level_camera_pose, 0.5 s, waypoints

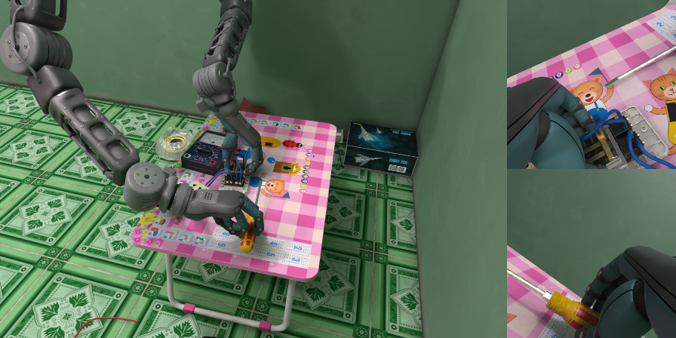R 4 585 557, 54 84 -4, 84 -54 -8, 21, tips 15 29 125, 23 65 125, 6 65 125, -10 43 56. L -23 604 786, -19 96 -18, -97 -16 20, 35, tips 15 -22 124, 21 -71 125, 4 -71 125, -12 -70 121. Base. Camera 924, 2 61 79, 100 -3 0
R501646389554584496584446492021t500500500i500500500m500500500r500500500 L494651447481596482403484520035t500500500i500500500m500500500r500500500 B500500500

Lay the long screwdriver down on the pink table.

R508648395528596500595472484007t503528489i498488496m500486494r500499500 L494652447480596482403483520020t502463486i499520494m501508498r500505499
